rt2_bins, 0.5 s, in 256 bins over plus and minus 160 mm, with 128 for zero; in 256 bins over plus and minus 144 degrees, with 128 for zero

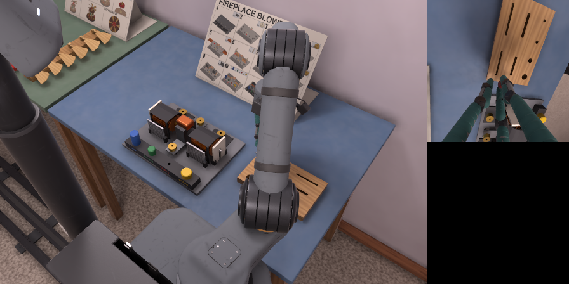R 498 165 73, -17 -3 -98, -54 -83 12, 21. Base. Camera -145 -197 940, 49 43 -76, 63 -78 -3

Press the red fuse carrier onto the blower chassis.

0 47 153 148 114 105 120 230 128 128 128
